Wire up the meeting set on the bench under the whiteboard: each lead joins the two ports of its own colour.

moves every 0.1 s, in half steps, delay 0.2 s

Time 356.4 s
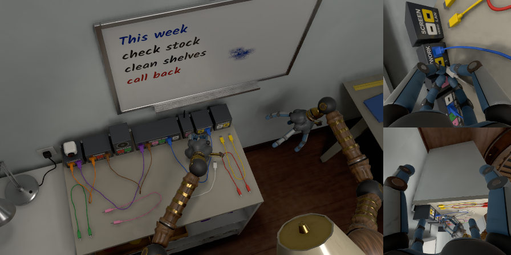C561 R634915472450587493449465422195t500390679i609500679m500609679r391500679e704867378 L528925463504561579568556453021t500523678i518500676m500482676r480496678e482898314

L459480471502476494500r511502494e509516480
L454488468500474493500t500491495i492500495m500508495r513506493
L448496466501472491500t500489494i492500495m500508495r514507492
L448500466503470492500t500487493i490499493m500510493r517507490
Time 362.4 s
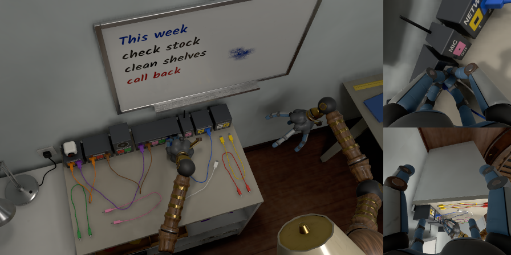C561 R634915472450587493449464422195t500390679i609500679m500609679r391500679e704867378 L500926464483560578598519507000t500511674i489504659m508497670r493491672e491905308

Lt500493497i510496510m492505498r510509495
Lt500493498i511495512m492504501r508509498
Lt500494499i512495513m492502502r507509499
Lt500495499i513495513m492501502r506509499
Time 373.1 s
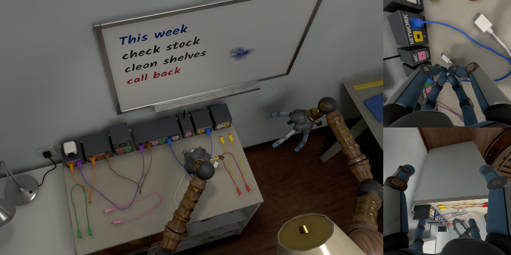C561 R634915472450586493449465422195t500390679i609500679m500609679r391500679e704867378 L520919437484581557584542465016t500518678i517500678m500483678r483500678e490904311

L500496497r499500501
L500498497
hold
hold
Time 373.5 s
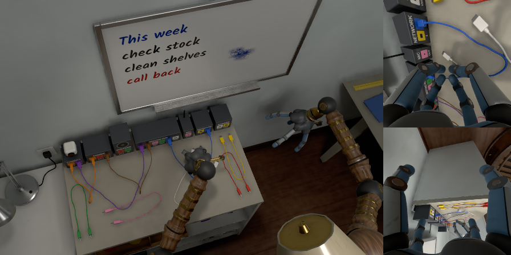C561 R634915472450587493449465422195t500390679i609500679m500609679r391500679e704867378 L521918437484581557584542465018t500519679i519500679m500481678r481500679e490903311

L497496498507512500500t500503500i503500500m500497500r497500500
L494494498513522502500t500509500i509500500m500491500r492500500
L493496500514526500500t500512500i512500500m500489500r489500500
L492500504514526500500
L495506507514526500500e490510462
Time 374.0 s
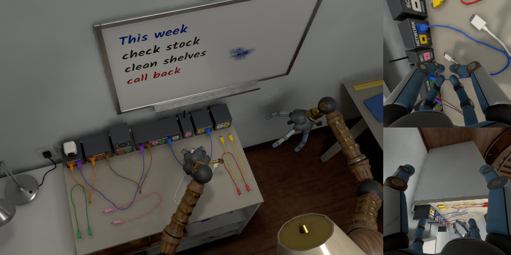C561 R634915472450586493449465422195t500390679i609500679m500609679r391500679e704867378 L520917437491576564578545457032t500526679i526500678m500475678r475500679e489906304

L494508508517528500500e488508462
L493510507517528500500r499500500
L493512507514526500500
L493514510513524499500
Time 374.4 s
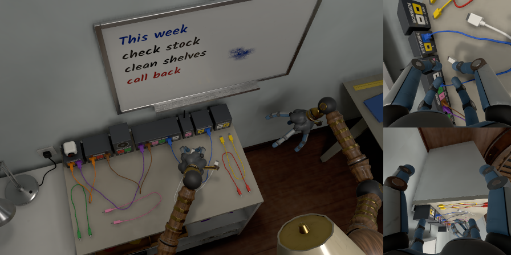C561 R634915472450586493449464422195t500390679i609500679m500609679r391500679e704867378 L520919440505568573568551447042t500531679i531500679m500470678r470500679e487909295

L496518509511520498500
L498514506508512499500
L499504502
hold
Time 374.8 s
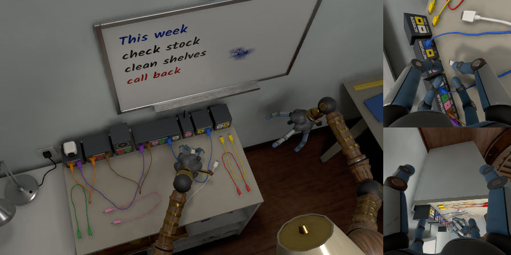C561 R634915472450587493449465422195t500390679i609500679m500609679r391500679e704867378 L519922442517562577560556442042t500531679i531500679m500470678r469500679e486909291

L497500498500502500500
hold
L500498497
hold
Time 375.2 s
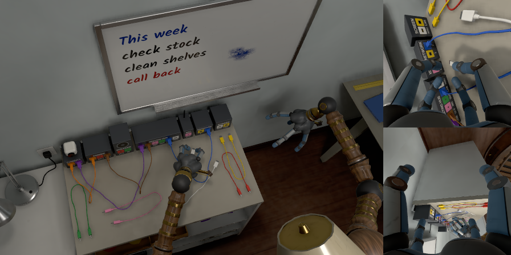C561 R634915472450587493449465422195t500390679i609500679m500609679r391500679e704867378 L519922442517562577559556442042t500531679i531500679m500470678r469500679e485909290

L500498497
L500506507500498500500
L504518525500496500500
L509526533
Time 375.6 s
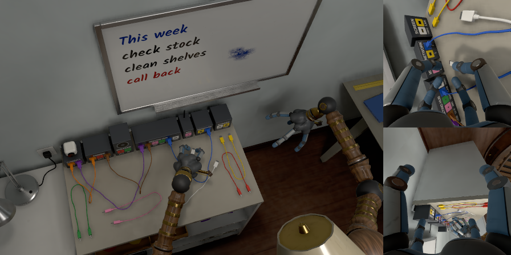C561 R634915472450587493449465422195t500390679i609500679m500609679r391500679e704867378 L519923443517562577560556442042t500531679i531500679m500470678r469500679e486909291

L507530529502496501500
L503526517
L502520504e498498506
L500512500501500498500e495496504
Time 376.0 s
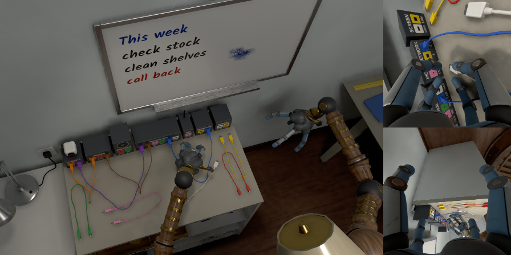C561 R634915472450587493449465422195t500390679i609500679m500609679r391500679e704867378 L521930450515562577561556444042t500531679i531500679m500470679r469500679e487908296

hold
L500504497t500495500i495500500m500505500r505500500
Lt500490500i489500500m500510500r510500500
L498504499t500499500i496500499m500504499r504501499
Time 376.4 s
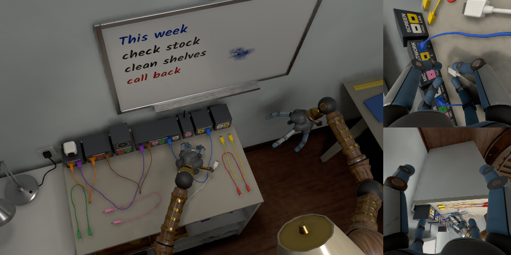C561 R634915472450587493449465422195t500390679i609500679m500609679r391500679e704867378 L521931450515561578561556444036t500527678i529500679m500472679r472499679e487908296

L498502499t500494498i490500496m500510496r510501496
L500502497t500495497i492500495m500508495r509501495
Li493500497m500508497
Lt500497499i499500500m500501500r505502498
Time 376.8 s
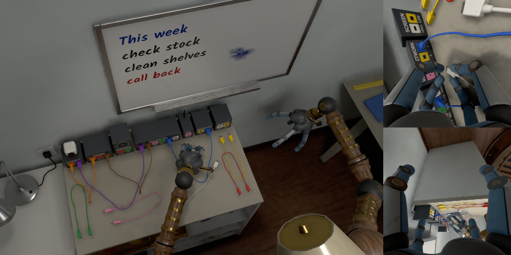C561 R634915472450587493449465422195t500390679i609500679m500609679r391500679e704867378 L521932450515561578561556444022t500523677i520500676m500481676r478498677e487909295

hold
hold
hold
L498496499
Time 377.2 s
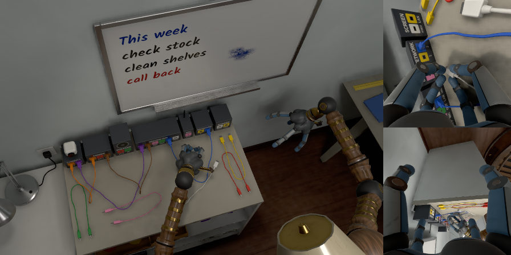C561 R634915472450587493449465422195t500390679i609500679m500609679r391500679e704867378 L521932450515561578561556444020t500522677i518500676m500482675r479496677e487909295

L498490499
L500482497
L500476497
L500472497
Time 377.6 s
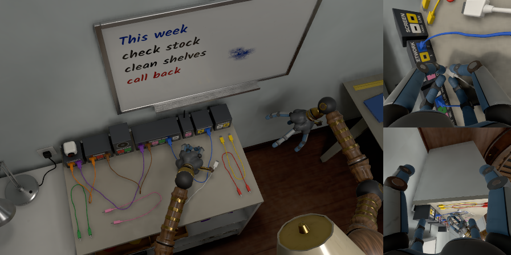C561 R634915472450587493449465422195t500390679i609500679m500609679r391500679e704867378 L521930450515561578561556444021t500522678i518500676m500482675r479496677e487908296

L500472497
L500478497
L500488497
L498494499
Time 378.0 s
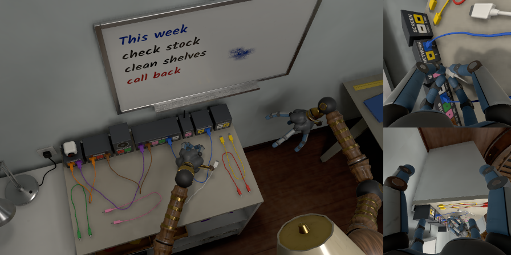C561 R634915472450587493449465422195t500390679i609500679m500609679r391500679e704867378 L521925450515561578561556444021t500522678i518500676m500482675r479496677e485907297

hold
hold
hold
L500510497
L500522497
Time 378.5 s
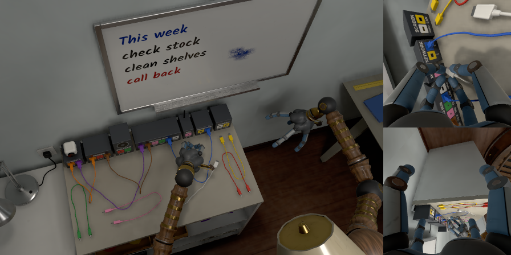C561 R634915472450587493449465422195t500390679i609500679m500609679r391500679e704867378 L521924450515561578561556444021t500522678i518500676m500482675r479496677e485907297

L500526497e501502498
L500524497
L498518496
L498512496t500498499r503503499
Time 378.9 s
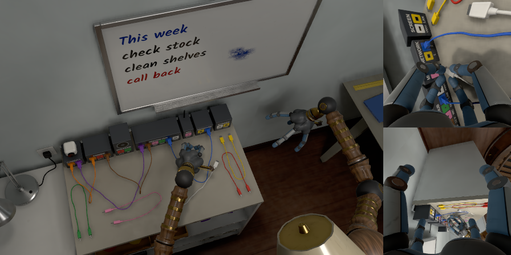C561 R634915472450587493449465422195t500390679i609500679m500609679r391500679e704867378 L521929450515561578561556444021t500522678i518500676m500482675r479496677e486908296

Lt500499500r501501500
Lt500501500r499500500
L498498499t500501500i502500500m500498500
Lt500502499i503500500m500497500r498500499
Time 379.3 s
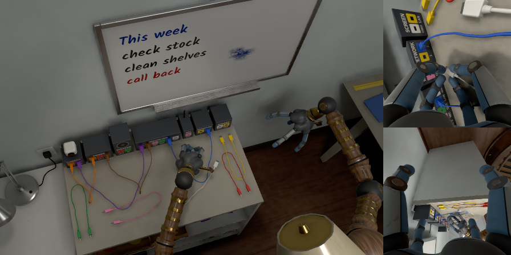C561 R634915472450587493449465422195t500390679i609500679m500609679r391500679e704867378 L521932450515561578561556444021t500523678i518500676m500482675r478496678e487909295

Lt500503500i504500500m500496500r498500500
Lt500505500i506500501m500494501r494501500
Lt500505501i507500502m500492502r494502501
Lt500506501i507500502m500493502r495503501
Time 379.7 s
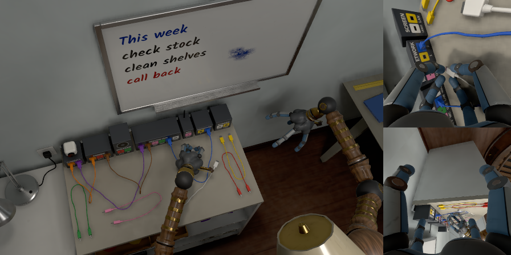C561 R634915472450587493449465422195t500390679i609500679m500609679r391500679e704867378 L521932450515561578561556444027t500525677i522500675m500479675r476496677e487909295

Lt500506502i505500502m500494502r496503501
Lt500506502i504500502r496504502
L500500497t500506502r495504501
L501498496t500506503r495504502
